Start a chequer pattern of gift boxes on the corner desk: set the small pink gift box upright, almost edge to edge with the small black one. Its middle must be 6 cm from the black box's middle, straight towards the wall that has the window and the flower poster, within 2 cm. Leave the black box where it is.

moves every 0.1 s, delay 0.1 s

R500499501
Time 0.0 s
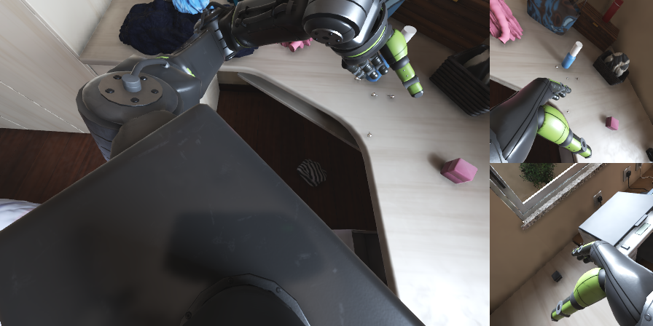C569 R624527215563555555554519418096t515488623i521606624m504606625r487607622l472604602e556500138 L571561317578551463481464409096t515512623i521394624m504394625r487393622l472396602e485569358 E549569

E492497
L499499501 E472489
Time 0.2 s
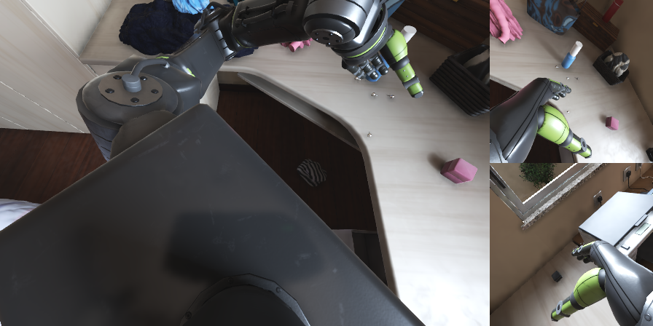C569 R624527215563555555555519418096t515488623i521606624m504606625r487607622l472604602e556500139 L571561317578551463481464409096t515512623i521394624m504394625r487393622l472396602e485569358 E549569

R499499500 L499499501 E442477
E410464
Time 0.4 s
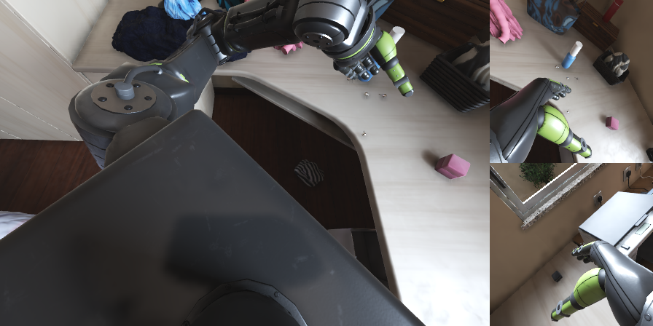C567 R625527223559555559560519422096t515488623i521606624m504606625r487607622l472604602e562500142 L566561321580551468487464408096t515512623i521394624m504394625r487393622l472396602e477569356 E545567

E382453
E361444
